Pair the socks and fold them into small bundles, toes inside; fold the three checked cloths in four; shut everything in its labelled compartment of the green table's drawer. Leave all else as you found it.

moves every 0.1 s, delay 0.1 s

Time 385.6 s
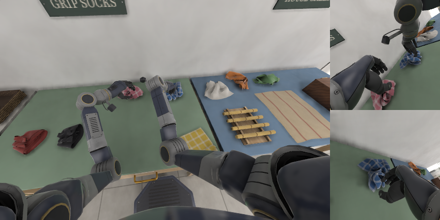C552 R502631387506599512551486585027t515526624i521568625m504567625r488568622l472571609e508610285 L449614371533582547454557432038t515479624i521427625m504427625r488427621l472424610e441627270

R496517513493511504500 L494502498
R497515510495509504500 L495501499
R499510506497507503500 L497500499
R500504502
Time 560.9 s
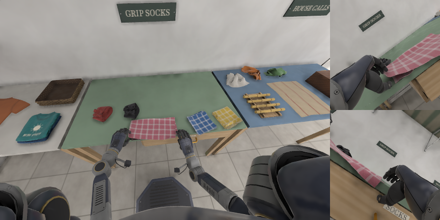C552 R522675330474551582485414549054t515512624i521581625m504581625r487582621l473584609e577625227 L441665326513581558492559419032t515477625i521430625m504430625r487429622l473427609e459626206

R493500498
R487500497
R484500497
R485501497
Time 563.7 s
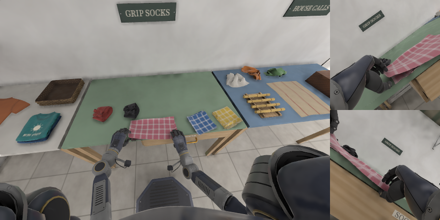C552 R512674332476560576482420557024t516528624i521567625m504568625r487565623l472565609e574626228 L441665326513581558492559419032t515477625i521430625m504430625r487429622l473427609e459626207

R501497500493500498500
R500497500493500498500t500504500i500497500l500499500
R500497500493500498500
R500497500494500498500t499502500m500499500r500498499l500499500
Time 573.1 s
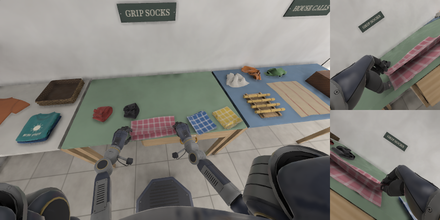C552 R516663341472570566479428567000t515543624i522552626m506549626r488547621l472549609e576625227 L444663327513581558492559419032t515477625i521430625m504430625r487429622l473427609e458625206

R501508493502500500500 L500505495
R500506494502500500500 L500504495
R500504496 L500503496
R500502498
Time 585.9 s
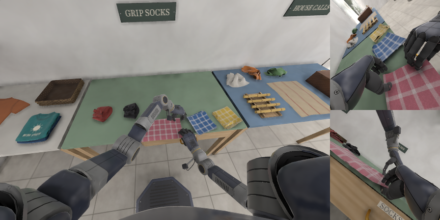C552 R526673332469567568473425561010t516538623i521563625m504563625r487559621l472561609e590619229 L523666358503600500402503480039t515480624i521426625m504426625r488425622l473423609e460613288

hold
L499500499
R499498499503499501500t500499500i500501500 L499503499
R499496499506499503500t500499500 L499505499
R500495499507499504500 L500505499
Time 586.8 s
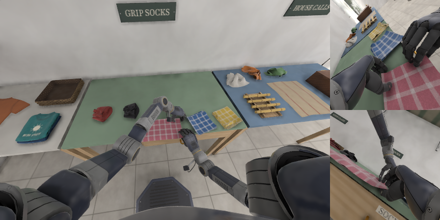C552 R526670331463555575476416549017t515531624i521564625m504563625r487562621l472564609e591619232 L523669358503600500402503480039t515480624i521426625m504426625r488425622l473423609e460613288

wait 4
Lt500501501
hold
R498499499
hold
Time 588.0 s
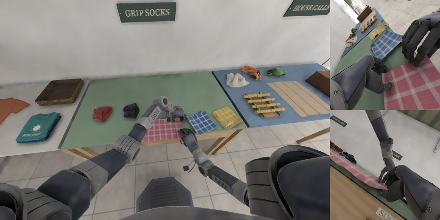C552 R525669331462553575477415548018t515530624i521564625m504563625r487563621l472565609e591619234 L523669358503600500402503480038t515479625i521426625m504426625r488426622l473424609e460613288

R500499498499499499500i500497500m500495500r500495500l500495500 L496501498t500495500i500505500m500505500r500505500l500505500
R500499498499499499500t500503500i500496500m500495500r500495500l500495500 L496502498500500501500t500494500i500505500m500505500r500505500l500505500
R500499498m500495500r500495500l500495500 L495502498t500494500i500505500m500505500r500505500l500505500
R500499498499500500500t500503500i500496500m500495500r500495500l501495500 L495501498t500494500i500505500m500505500r500505500l500505500
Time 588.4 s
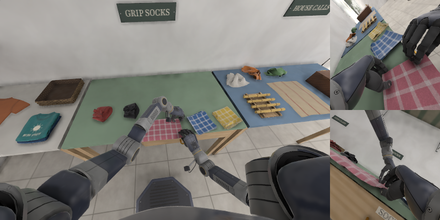C552 R526669331462555574475417549009t515534624i521560625m504557625r487557622l472559609e593618234 L522669358502600500402502480026t515474625i521432625m504433625r488432622l472431609e460613288

Rt500503500i500496500m500495500r500495500l501495500 L496501498t500494500i500505500m500505500r500505500l500505500
Rt500503500i500496500m500495500r500495500l500495500 L496501498t500494500i500505500m500506500r500505500l500504500
Rt500504500i500496500m500495500r500495500l500495500 L495501497500500501500t500493499i500505500m500506499r500505500l500504500
Rt500504500i500496500m500495499 L495502497t499493499i500505500m500506499r500505500l500504500
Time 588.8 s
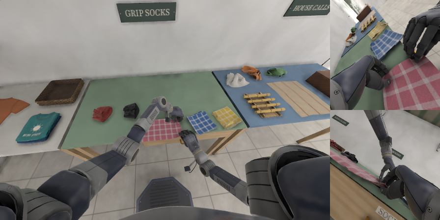C552 R526669330462556574475417550001t515537624i521555625m504551626r487551622l472552609e593618233 L521669358502600500402502480015t516468625i521439625m504438626r488439622l472438609e459614288

Rt500505500i500495500 L496501498t499493499i500505500m500506499r500505500l500504500
Rt500507500i500495500m501496499 L495501498499500501500i500506500m500506500r500506500l500504500
Ri500495499m501497499 Lt499495500i500506500m500506500r500506500l500505500
Rt501517494i499491497m501493497 L496501499t500495500i500506500m500506500r500506500l500505500
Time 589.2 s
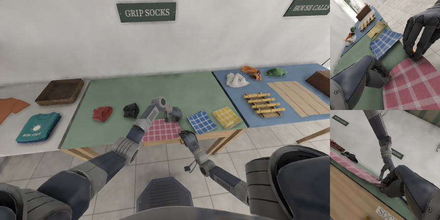C552 R526669330462556574475417550000t515537626i522552626m503550627r487547622l472549609e593618233 L519669357501600500402501480003t515462625i521444626m504443626r488445622l472443609e458614287

Rt503529487i498484493m501489494 Lt500493500i499507499m500507499r500506500l500505500
Rt504537481i497479491m502487493 Lt499492499i499507498m500508498l501505500
Lt500490496i499507498m500506497
Lt501475491i499512495m501511495
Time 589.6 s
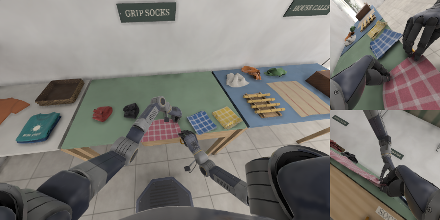C552 R526669331461556574475417550000t515541625i524551626m501550627r487547622l472549609e593618233 L519669357500600499402500480000t516460626i521451625m504446628r488452622l472449609e458614287

L499502499t503464484i498518492m501514494l500501500
Lt504462482i497520490m501514493
hold
R500500499 Lm503513493
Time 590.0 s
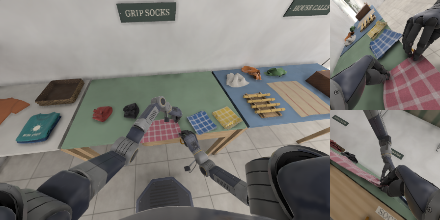C552 R526669331461556574475417550000t513541625i522551626m501550627r487547622l472549609e593618233 L519669357500600499402500480000t513455625i522451625m502449627r488453622l472451609e458614287

Lt506466483
hold
L498502499
hold
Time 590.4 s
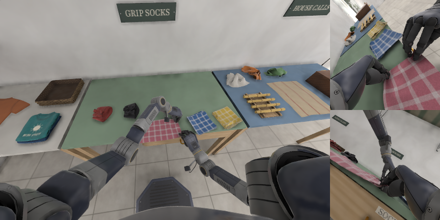C552 R526669331461556574475417550000t513541625i522551626m501550627r487547622l472549609e593618233 L519669357500600499402500480000t515454625i522449626m507449627r488453622l472451609e458614287

hold
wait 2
L498499499
L498496499
L499494499
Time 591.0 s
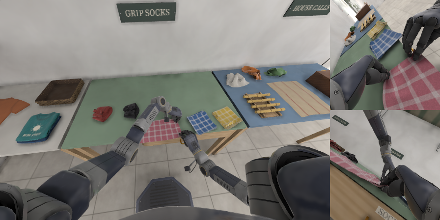C552 R526669331461556574475417550000t513541625i522551626m501550627r487547622l472549609e593618233 L519669357500600499402500480000t515454625i522449626m508449627r488453622l472451609e458614287

L499492499
L499492499
L499492499
L500492499
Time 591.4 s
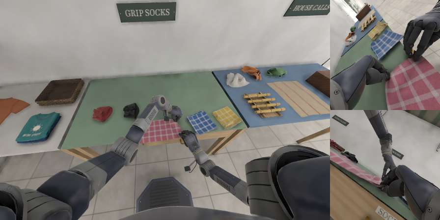C552 R526669330462556574475417550000t513541625i522551626m501550627r487547622l472549609e593618233 L518666357500600499402500480000t515453625i522449626m507449627r488453622l472451609e458615287

L500493499
L499495499
hold
Lt500503500i499501499m497500498r500496500l500496500
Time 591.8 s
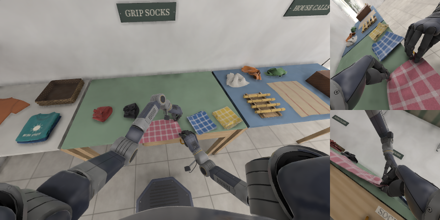C552 R526669330462556574475417550000t513541625i522551626m501550627r487547622l472549609e593618233 L519664357500600499402500480000t515453625i522449626m507449627r488453622l472451609e457614287

hold
hold
Lt501493496i499506498m499502498
Lt501494497i499505498m499502499
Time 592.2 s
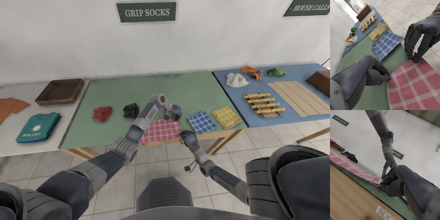C552 R526669330462556574475417550000t513541625i522551626m501550627r487547622l472549609e593618233 L518664357500600499402500480000t514457625i522448626m505449625r488450622l472447609e457614287

Lt501497498i500503499
Lm500501500
Lt501499499i500501500m500499500r500498500l500499500
L499498500t501509501i500491502m500492501r499489501l498491502
L499497500t500523501i502479501m500480502r499478501l498481502
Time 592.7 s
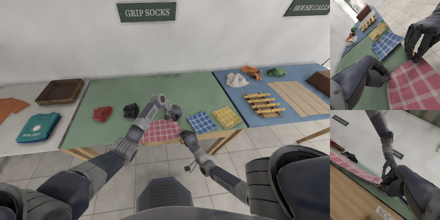C552 R526669330462556574475417550000t513541625i522551626m501550627r487547622l472549609e593618233 L518664357500600499402500480000t514457623i522448626m504449625r488449622l472447609e457614287

L499496500t501528501i500475500m500472501r500475500l500478500
L499496499m501480499r501483499l502482499
L499497499i498490499r501491499l502489498
L499497499l501494499
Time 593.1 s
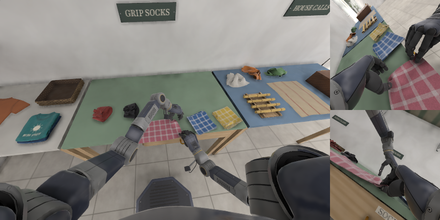C552 R526669330462556574475417550000t513541625i522551626m501550627r487547622l472549609e593618233 L518663357500600499402500480044t515483625i522424626m504423626r487424622l472424610e457614287

L500497500t500501500m500499500
L500496500
L499497499
L499497499
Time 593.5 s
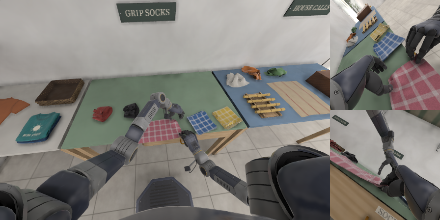C552 R526669330462556574475417550000t513541625i522551626m501550627r487547622l472549609e593618233 L519662358500600499402500480051t515486624i521421626m504421625r488420622l472418609e458614288

L499497499
L499497500
hold
L499499499
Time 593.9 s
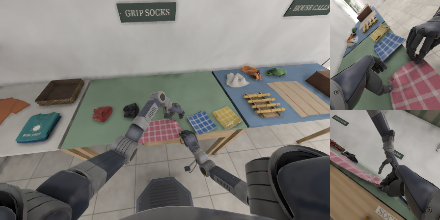C552 R526669330462556574475417550000t513541625i522551626m501550627r487547622l472549609e593618233 L518660358500600499402500480051t515486625i521421626m504421625r488420622l472418609e457614288

hold
hold
L503500500501500497500t500498500i500501500r500504500l500504500
L508500502502500494500t501491499i500505499m500502499
L512501502502500491500t500496500i500504500m500504500l500502500
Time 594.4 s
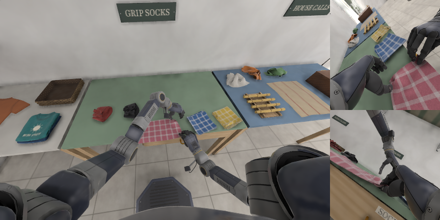C552 R526669330462556574475417550000t513541625i522551626m501550627r487547622l472549609e593618233 L520660358503600500402503480049t515485624i521421626m504421625r488422622l472420609e458614288

L512502502503500488500t500492499i500505499m500503500l500501500
L508504501503500489500t501484497i500509498m500505499
L504505500502500492500t500502500i500499500m500501500
L501508500i500497501
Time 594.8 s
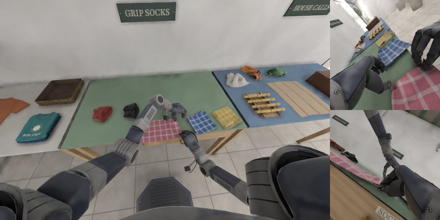C552 R526669330462556574475417550000t513541625i522551626m501550627r487547622l472549609e593618233 L525662360518598504404518480029t516472623i521430624m504426625r488424622l472422609e458615286

L499511499i500495501
L499511499
L499511499
L500506499
